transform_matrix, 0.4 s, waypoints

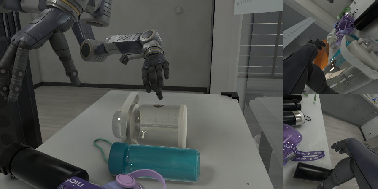R 422 -509 229, 0 0 -100, -55 -83 0, 96, tips 15 -12 123, 21 106 124, 4 106 125, -13 107 122, -28 104 102. L 578 -238 129, 31 -39 -86, 0 91 -41, 96, tips 15 36 106, 21 -129 107, 4 -131 108, -13 -131 104, -30 -123 86. Camera 692 -887 342, -23 93 -29, 97 23 -3
right matrix: 0.833 -0.554 0.003 0.422 -0.554 -0.833 0.003 -0.509 0.001 -0.004 -1.000 0.229; gripper: 0.096; thumb: 0.015 -0.012 0.123; index: 0.021 0.106 0.124; middle: 0.004 0.106 0.125; ring: -0.013 0.107 0.122; little: -0.028 0.104 0.102
left matrix: -0.950 -0.001 0.314 0.578 -0.131 0.910 -0.393 -0.238 -0.285 -0.414 -0.864 0.129; gripper: 0.096; thumb: 0.015 0.036 0.106; index: 0.021 -0.129 0.107; middle: 0.004 -0.131 0.108; ring: -0.013 -0.131 0.104; little: -0.030 -0.123 0.086

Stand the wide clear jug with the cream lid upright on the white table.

right matrix: 0.833 -0.554 0.003 0.422 -0.554 -0.833 0.002 -0.508 0.002 -0.003 -1.000 0.230
left matrix: -0.950 -0.008 0.313 0.578 -0.137 0.910 -0.391 -0.240 -0.281 -0.414 -0.866 0.123; thumb: 0.015 0.032 0.111; index: 0.021 -0.124 0.111; middle: 0.004 -0.125 0.113; ring: -0.013 -0.126 0.109; little: -0.029 -0.121 0.089
